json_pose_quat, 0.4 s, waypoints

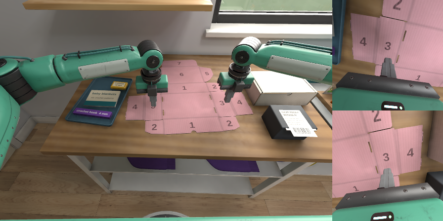R 592 -259 58, 0 -1 -100, 5 -100 1, 0. L 576 44 56, -1 0 -100, 5 -100 0, 0. Base. Head -1 49. Camera 133 -2 516, 66 -1 -75, -1 -100 0
{"right": {"position": [0.592, -0.259, 0.058], "rotation": [0.003, 1.000, 0.023, 0.000], "gripper": 0.000}, "left": {"position": [0.576, 0.044, 0.056], "rotation": [0.001, -1.000, -0.027, 0.005], "gripper": 0.000}, "base": [0.000, 0.000, 0.000], "head": [-0.012, 0.849]}

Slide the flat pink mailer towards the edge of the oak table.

{"right": {"position": [0.587, -0.259, 0.015], "rotation": [0.002, 1.000, 0.027, 0.003]}, "left": {"position": [0.573, 0.046, 0.014]}}
